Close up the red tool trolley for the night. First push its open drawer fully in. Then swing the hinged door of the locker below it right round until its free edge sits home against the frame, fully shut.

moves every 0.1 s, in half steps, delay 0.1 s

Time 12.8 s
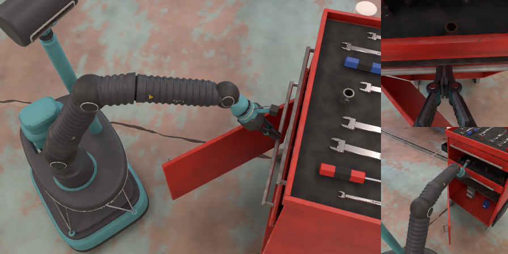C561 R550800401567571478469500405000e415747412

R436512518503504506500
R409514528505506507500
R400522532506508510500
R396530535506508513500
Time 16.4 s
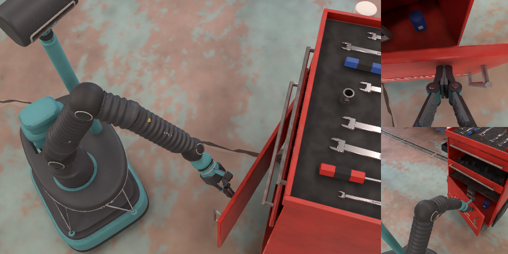C561 R517856372554574460441499419000e414746405

R578498458490504485500
R571498465492502486500
R565498473493502489500
R554498478
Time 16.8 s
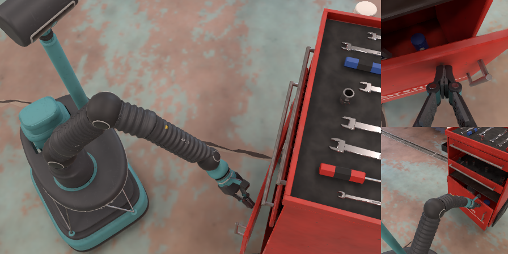C561 R533856363559566454439500421000e425754401

R548496482498500496500
R540496486
R531498490
R519500495
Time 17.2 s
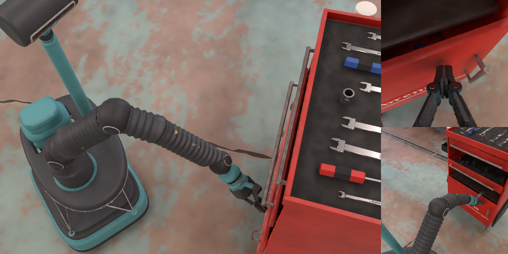C561 R542856359560565453439500421000e431759399

hold
hold
R474498508502500501500
R438496519504500505540
R409490528507500508540
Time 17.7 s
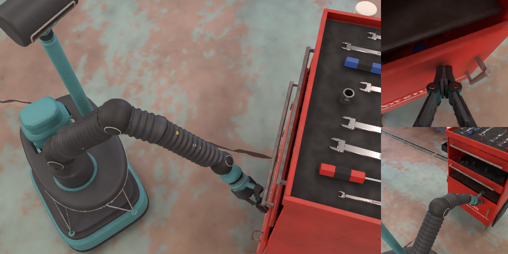C561 R541856360560565453439500421000e431759399

R398486531509500512540
R396476532509500512540
R398470531507500511540
R408466527507500511540
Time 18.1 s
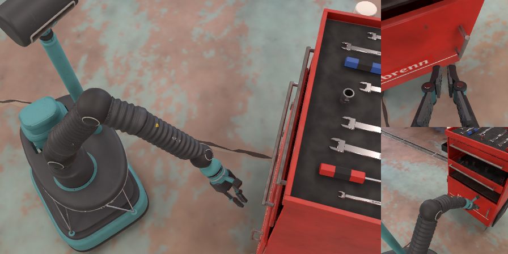C561 R523854365556571457439500421009e417748402

R424466523508500510540
R454480515506500506539
R483494506
hold
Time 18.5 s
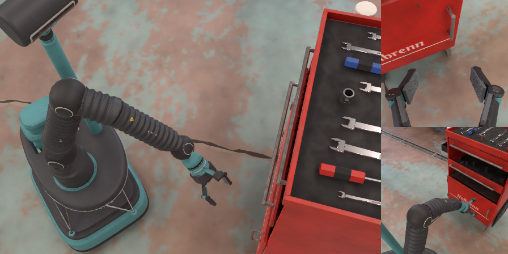C561 R506846371552576461439501421088e402741405

hold
hold
hold
hold
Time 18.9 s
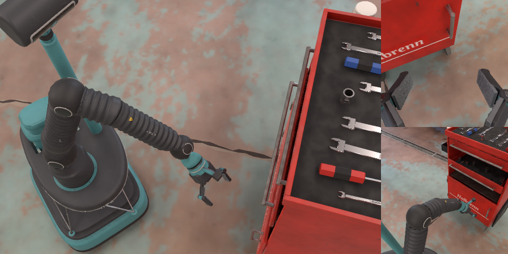C561 R505846371551577461439500421096e402740405

hold
hold
hold
hold
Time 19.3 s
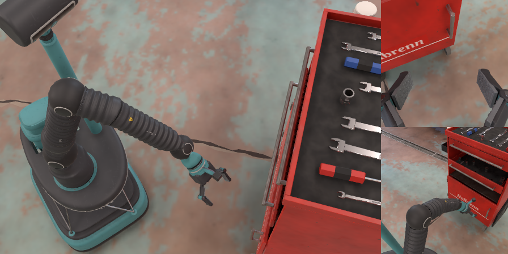C561 R505846371551577461439500421096e402740405

hold
hold
hold
hold
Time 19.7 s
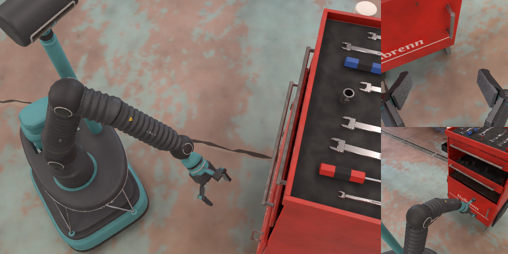C561 R505846371551577461439500421096e402740405

done
